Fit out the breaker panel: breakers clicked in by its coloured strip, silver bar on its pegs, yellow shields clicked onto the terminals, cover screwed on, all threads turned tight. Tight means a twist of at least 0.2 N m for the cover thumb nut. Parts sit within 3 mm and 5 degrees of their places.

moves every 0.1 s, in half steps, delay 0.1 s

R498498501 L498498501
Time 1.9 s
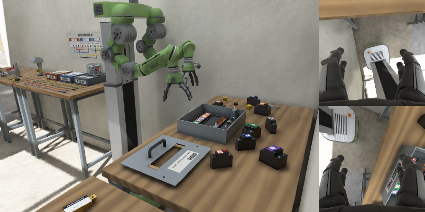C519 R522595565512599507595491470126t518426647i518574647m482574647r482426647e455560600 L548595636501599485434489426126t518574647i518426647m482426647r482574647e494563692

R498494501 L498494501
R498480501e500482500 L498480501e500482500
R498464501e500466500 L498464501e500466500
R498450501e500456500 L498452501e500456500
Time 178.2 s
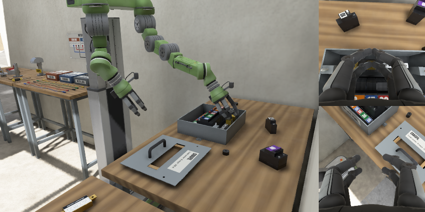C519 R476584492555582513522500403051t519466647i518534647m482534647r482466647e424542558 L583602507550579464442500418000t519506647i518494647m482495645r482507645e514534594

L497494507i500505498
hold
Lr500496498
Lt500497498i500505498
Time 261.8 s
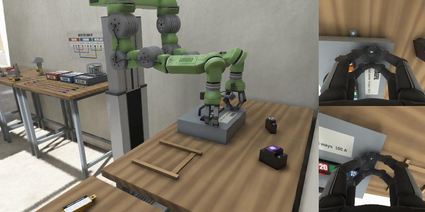C519 R554600484500600500467500405018t518483645i518516645m482505640r482496640e489532526 L591600529500600500580500440018t520516647i518482646m482495642r482505642e543546590

R504496507500542500500 L494498510500540500500
R504496507499542498500 L494498510500540500500
R504496507499542498500 L494498510500542500500
R503496505500534500500 L496498509500534500500
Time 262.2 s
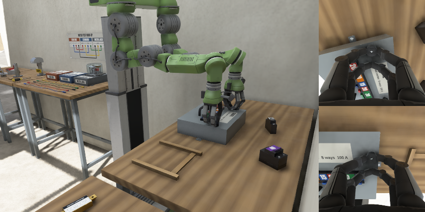C519 R555600486500600500442500419018t517483645i518517645m482505640r482496640e489531527 L590600530500600500561500420018t521516647i518482646m482495642r482505642e543548591

R502496503500520500500 L493498504500518500500
Lt497465478i501546468m500534475r500466475
Li501546469m500533475r500467475
Li501546469
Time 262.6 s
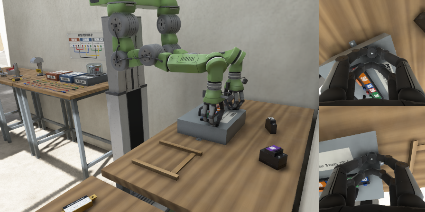C519 R555600486499600500431499428018t517483645i518517646m482505640r482496640e490530527 L590600531500600500548500412017t521516647i518483646m482495642r482505642e542548591

R501496502499510498500 L494498501500508500500i502546469
R502496503499522498500 L492498502500520500500i502546468m500534475r500466475
R503496505501530497500 L490498503500528500500i502547468m500534474r500466474
R505496504501534497500t502537476i499449458 L489498504500532500500t497464478i502547468
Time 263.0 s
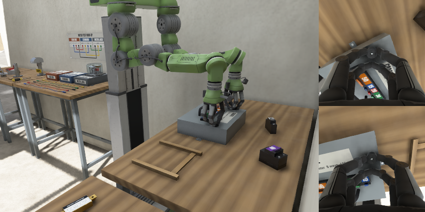C519 R555600486499600499426499432018t517484645i518517646m482505640r482496640e490530527 L590600531501600500543500410017t520516647i518483646m482495642r482505642e542549591

R502496503499528498500 L488496503498526501500i502545468
R497496507t501535477i499448457 L486496499498514501500i502544469
Lt498466479i502544469m500534475
R494496506502502499500 Li502544470m500533475r500467475
